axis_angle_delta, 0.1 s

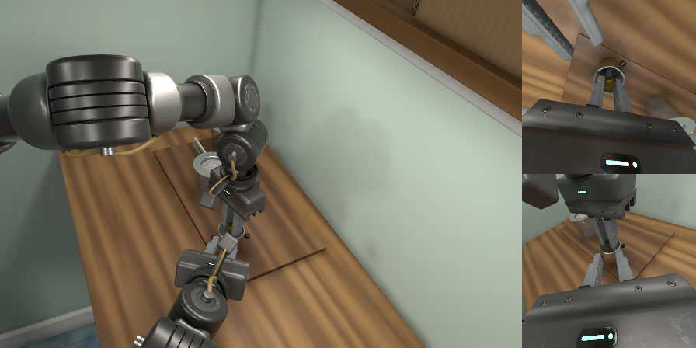R 533 260 114, 3 93 -37, 100 -4 0, 24. L 536 337 88, 0 0 -100, -77 64 0, 17. Camera 587 -217 710, -2 76 -65, 98 13 13

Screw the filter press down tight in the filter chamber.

right position: 0.1 0.0 0.0
left position: 0.0 -0.1 -0.1; rotation: -0.01 0.01 1.00 29.9; gripper: 3.2
